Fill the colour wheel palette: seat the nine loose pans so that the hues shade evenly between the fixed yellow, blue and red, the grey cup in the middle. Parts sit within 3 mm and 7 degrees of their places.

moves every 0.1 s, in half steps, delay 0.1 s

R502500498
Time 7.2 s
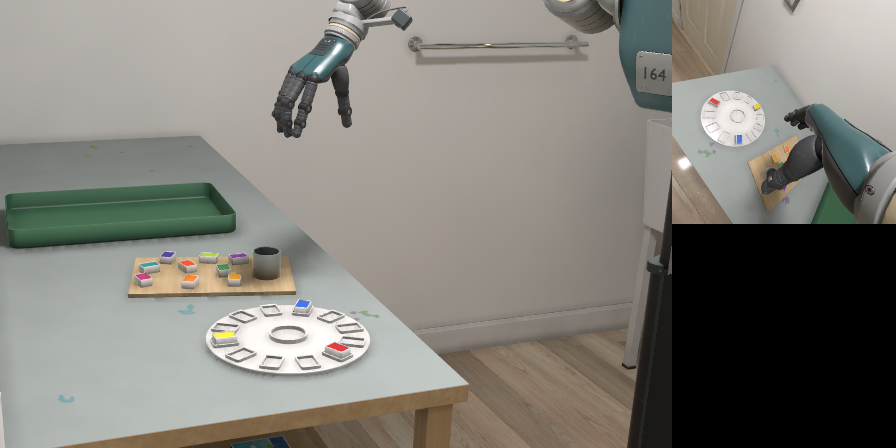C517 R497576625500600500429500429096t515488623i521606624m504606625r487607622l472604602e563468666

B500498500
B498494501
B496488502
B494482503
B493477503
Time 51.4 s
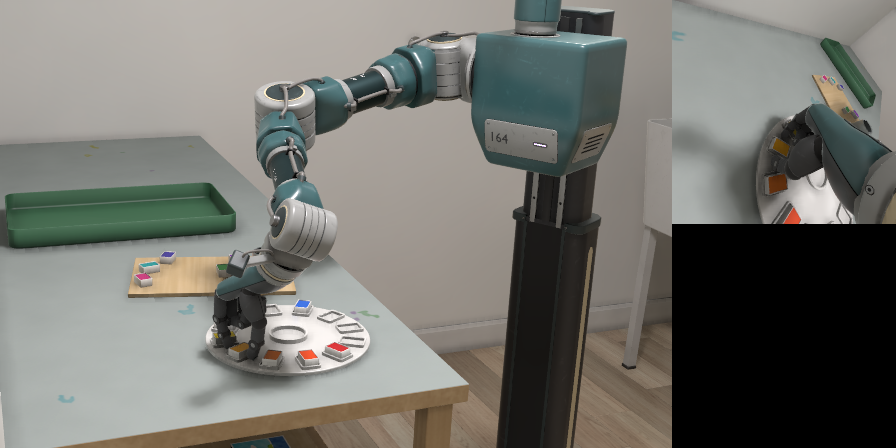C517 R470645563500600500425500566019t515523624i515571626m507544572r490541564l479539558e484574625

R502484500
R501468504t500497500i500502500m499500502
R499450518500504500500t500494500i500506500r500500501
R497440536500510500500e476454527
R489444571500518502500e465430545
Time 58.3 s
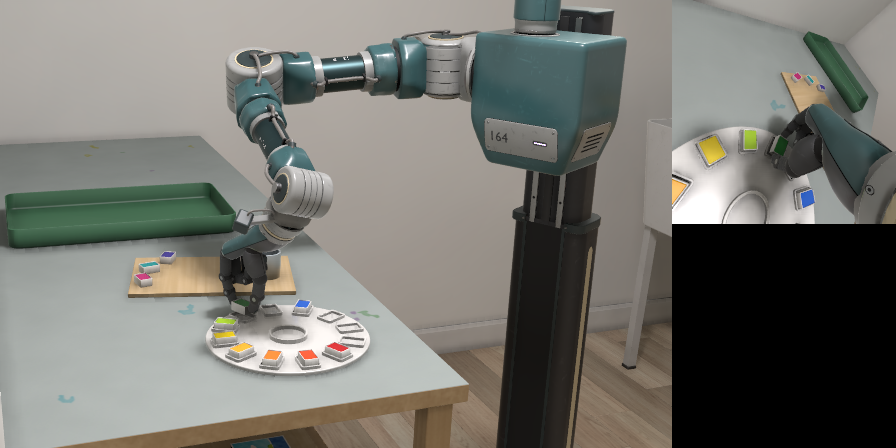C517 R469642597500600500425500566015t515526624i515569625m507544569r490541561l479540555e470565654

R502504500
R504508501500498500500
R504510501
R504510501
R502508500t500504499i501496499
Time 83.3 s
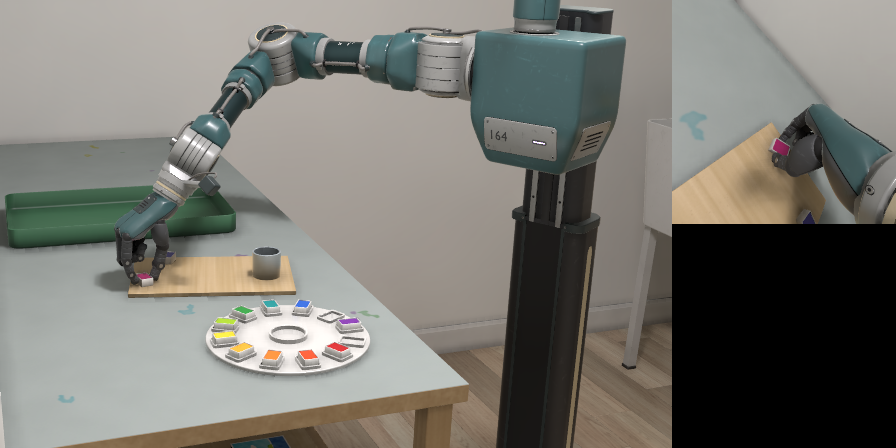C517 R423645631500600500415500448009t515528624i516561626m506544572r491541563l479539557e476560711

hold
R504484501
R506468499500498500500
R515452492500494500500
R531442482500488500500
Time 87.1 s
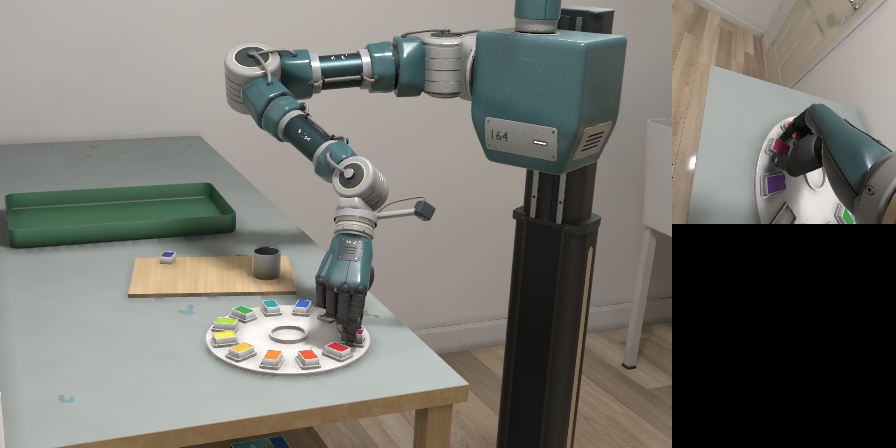C517 R511645576500600500480500402010t515528624i516561626m506544569r490541561l479540556e469565660

R502504500t500501500i500499500r500500499e500498498
R502504500t500499500i500501500m500500501r500500501l500500501e500498498
Rt500498500i500501500m500500501r500500501l500500501e500496498
Rt500498500i500502500
Rt500497500i500503500
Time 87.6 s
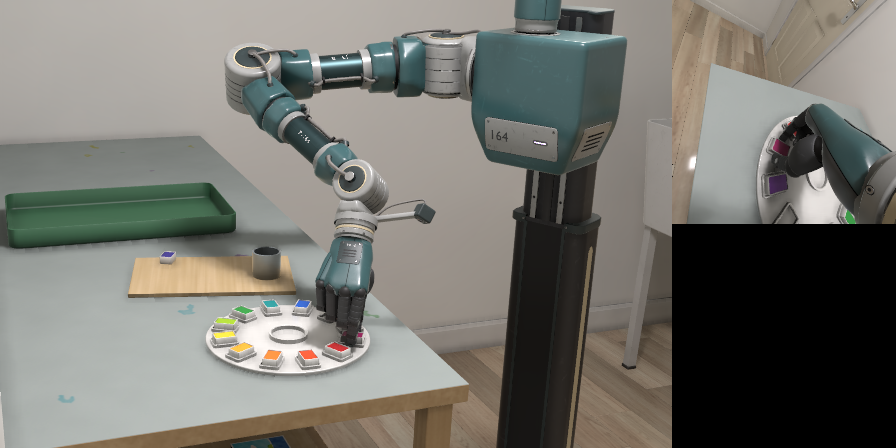C517 R511645576500600500480500402012t515526625i516562626m507544570r490541562l478540556e469565660

Rt500495500i499508500
Rt500497500i499509500m500500502r500500502l501500501
Rt500499500m500499503r500499503l501499502
Rt500501500i500502500m500499503l501499503
Ri500499500m500500502r500500502l500500502
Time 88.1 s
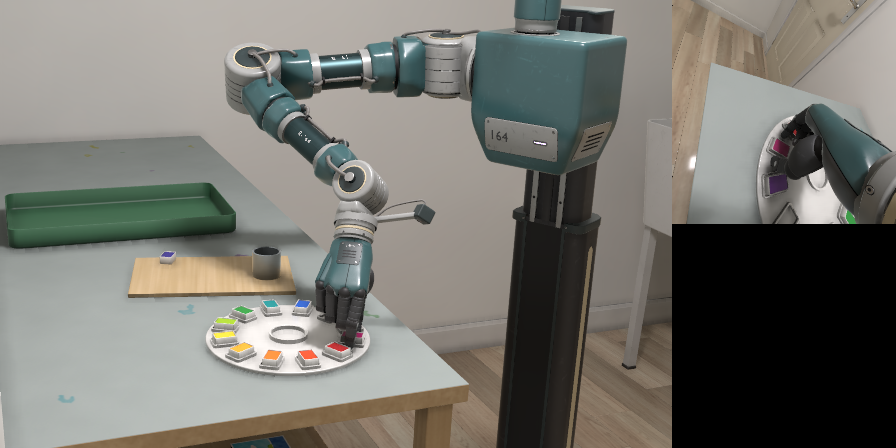C517 R511646576500600500480500402019t515523625i515571626m507543572r490540564l479539558e469565660

R502496498t500501500m500500502r500500502l500500501
R502486500
R502472502t500498500i500502500
R494454511500498500500t500494500i500506500
R480440523
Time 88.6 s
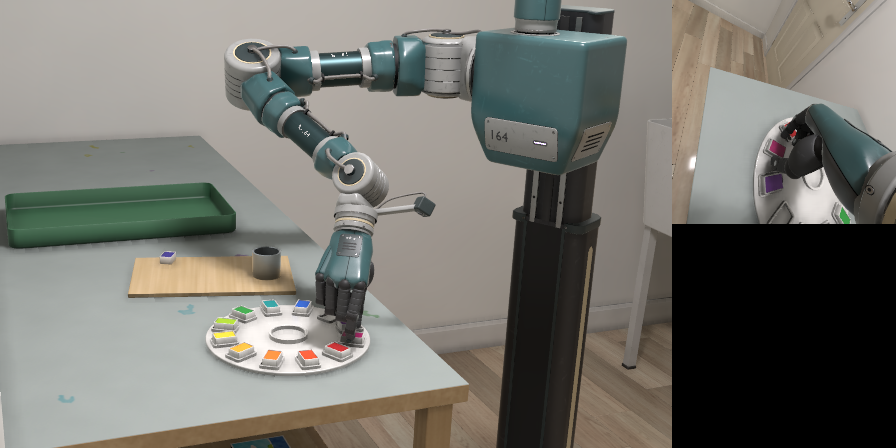C517 R511641577500600500480500402019t515523625i515571626m507543574r490540566l478539559e468563660

R457442546
R435452567
R423470580500498500500e509474629
R419488583e519484630
R419496585502498500500
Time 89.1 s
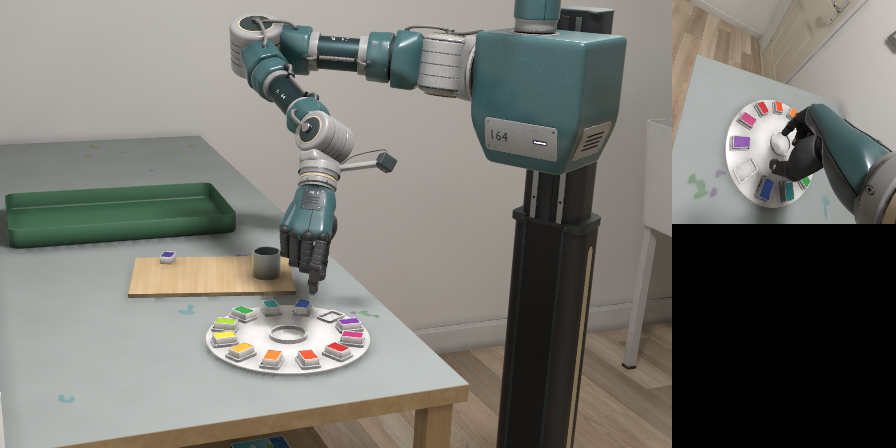C517 R495629593500600499482499402027t515518625i515576626m507543574r490540566l478539559e468554685

R419498583
R419500583
R419500585502498500500
R419500585
R419498583500496502500
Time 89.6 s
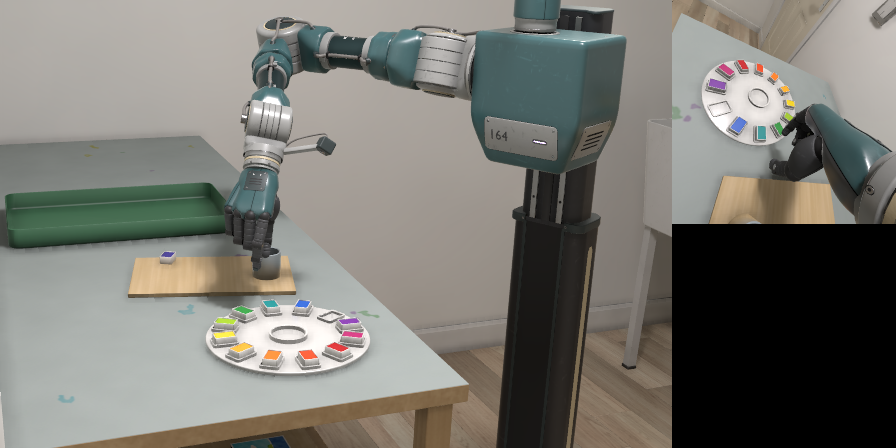C517 R472629616501600500482500402027t515518625i515576626m507543574r490540566l478539559e479557716

R419498583
R419500585502498500500
R419500585502498500500
R419500583
R419504583
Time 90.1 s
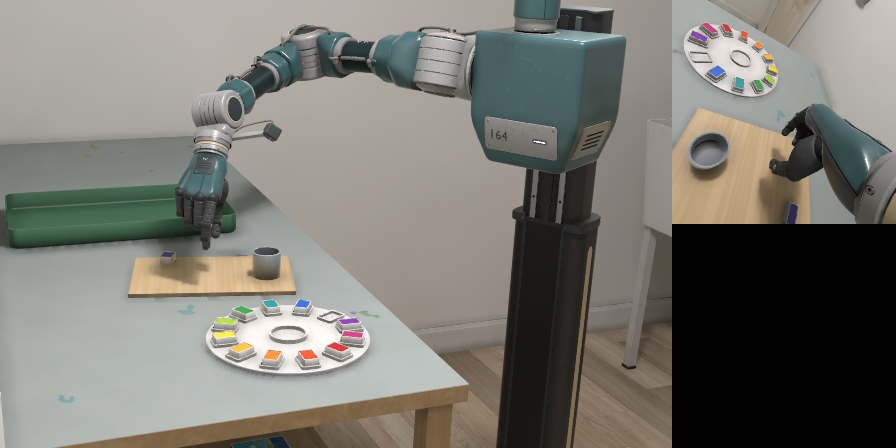C517 R449629640500600500484500401027t515518625i515576626m507543574r490540566l478539559e490562731

R421508581500498500500e509510507
R433516569
R450522551502498502500
R471526532502498502500
R485528516
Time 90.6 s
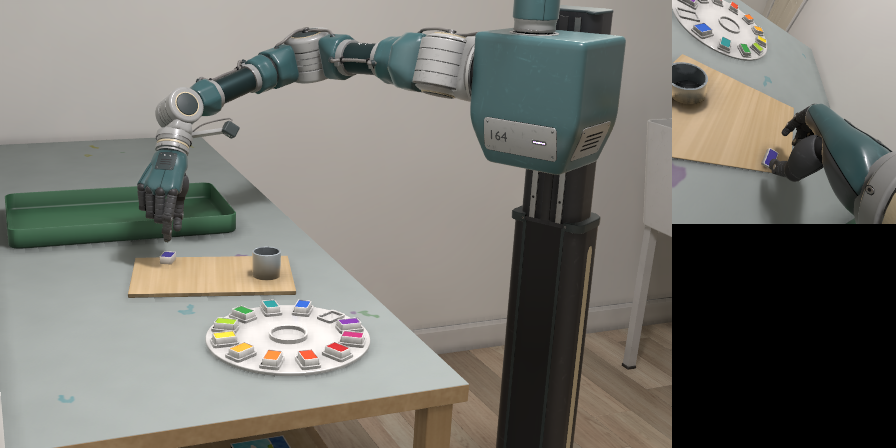C517 R431635659500600500486500401027t515518625i515576626m507543574r490540566l478539559e491563733

R495520507
R502512502
hold
hold
hold
hold
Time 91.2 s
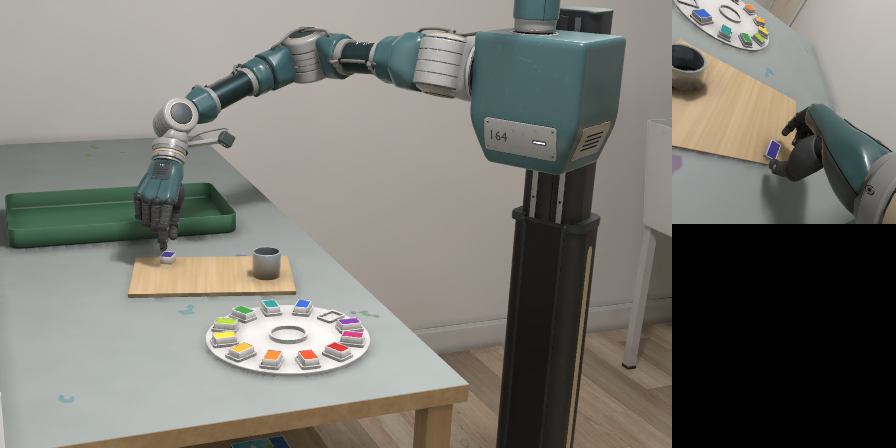C517 R430638660500600500485500401027t515518625i515576626m507543574r490540566l478539559e490563732

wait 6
R504504501
R502514500500498500500
R502524500
R502528500t500504500i500497500
R504522499t500506500i500494500
R504512499t500506500
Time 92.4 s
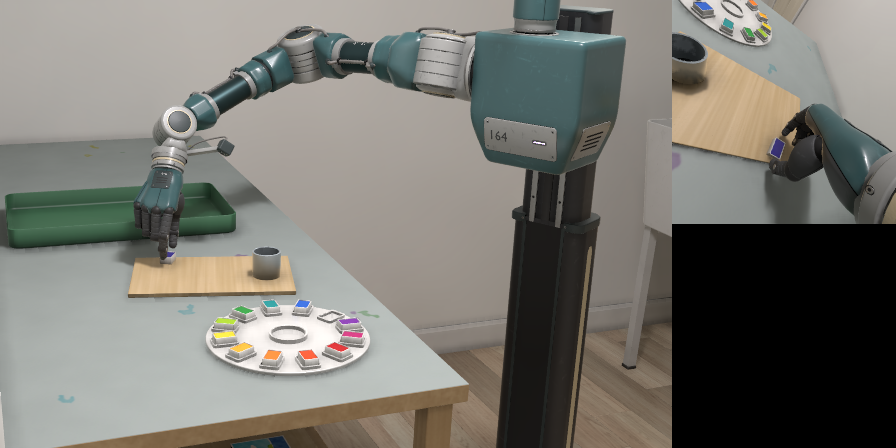C517 R429644660500600500486500401025t515519625i515575626m507543574r490540566l478539559e488562729

Rt500505500i500494500
Rt500505500i500494500
Rt500504500i500494500
Rt500502499i500497499
Rt500504499i501495499m500500498r500500498l501500499
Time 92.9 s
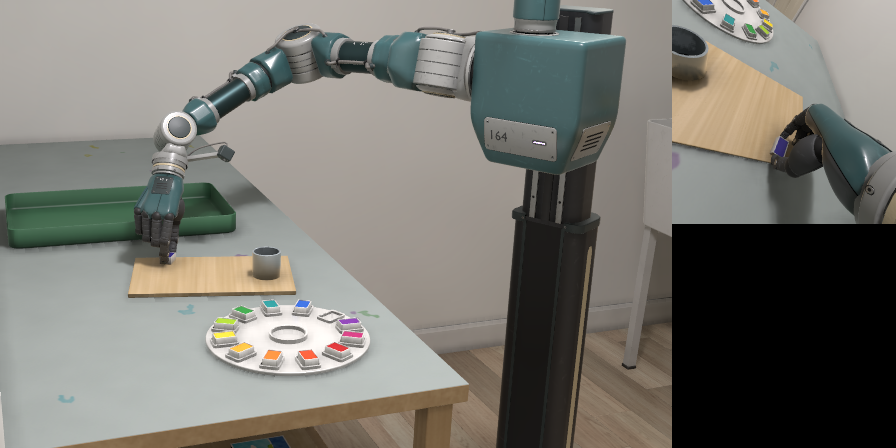C517 R430645660500600500486500401016t515524625i515568626m507543574r490540566l478539559e488562729

Rm500500497r500500497l501500497
Rt500507499i500494499
Ri500494499m500500497r500500497
Rm500500497l500501498
hold
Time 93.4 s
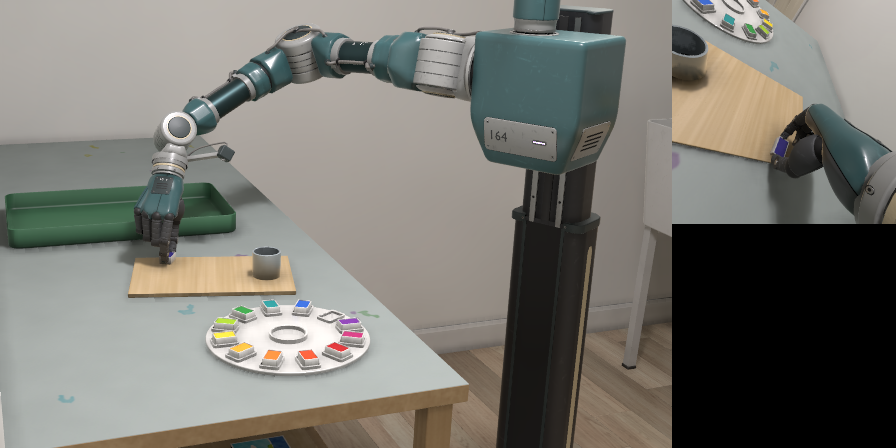C517 R430645660500600500486500401016t515525624i515568626m507543570r490540562l479540556e488562729

Rr500501498
hold
R504496501
R504484501
R504470499
R510454487500504500500
R519444468500508500500
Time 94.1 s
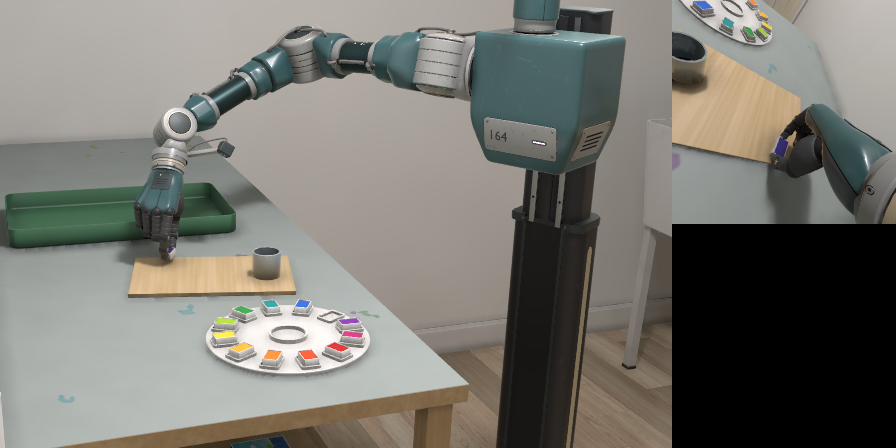C517 R430642660500600500486500401016t515525625i515568626m507543569r490541561l479540555e489562730

R535446441500514500500
R549456416500518500500
R559472404500518500500
R565486402500518500500
R571494405500518500500
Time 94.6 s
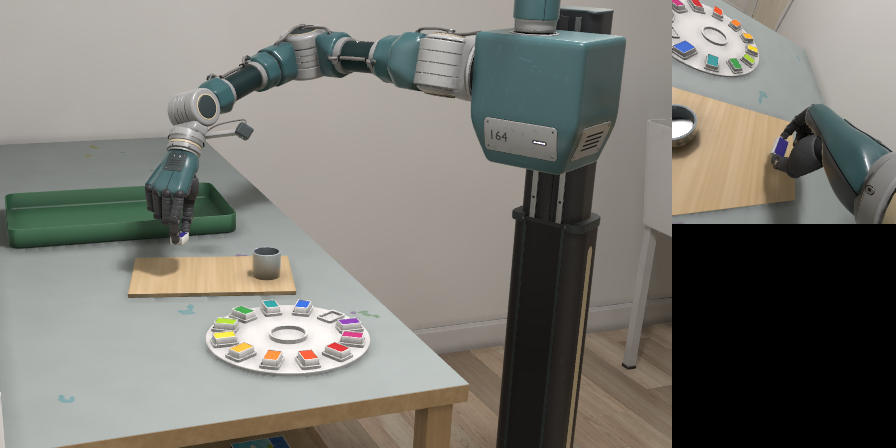C517 R441630639500600500472500404016t515525625i515568626m507543569r490541561l479540555e487561728

R578498409500518500500
R585498416500520500500
R590498424498520500500
R597498434498520502500
R604498441498518502500
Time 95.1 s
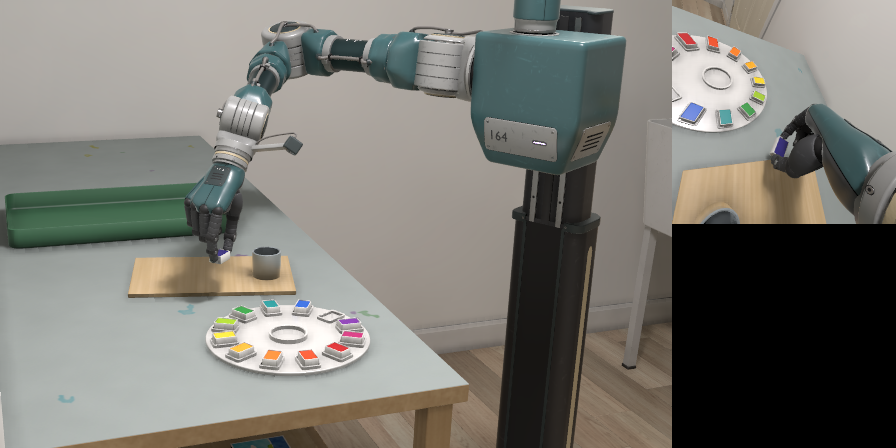C517 R460629618500600501458501409016t515525625i515568626m507543569r490541561l479540555e480559718

R609500447500518500500e464496430
R610502456500520500500e464494416
R611510462498520500500e466500402
R610520468498518498500
R588532477500516498500
